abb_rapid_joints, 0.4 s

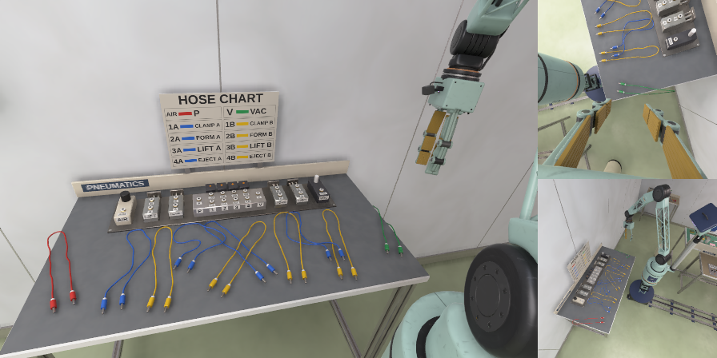R joints 120 25 118 2 49 -97, -242 -496 302, 13 16 -98, -40 -89 -20, 79. Torso joints 238. Base. Camera 434 107 721, -23 -80 -56, -97 25 5
MoveAbsJ [119.8,24.5,117.8,2.4,49.2,-96.9], vmax, fine, tool0;
g_MoveTo 78.6;
Set_torso [237.6];
Set_base [0.0,0.0,0.0];

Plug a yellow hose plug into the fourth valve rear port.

MoveAbsJ [113.8,28.2,120.0,5.9,52.0,-78.4], vmax, fine, tool0;
g_MoveTo 44.7;
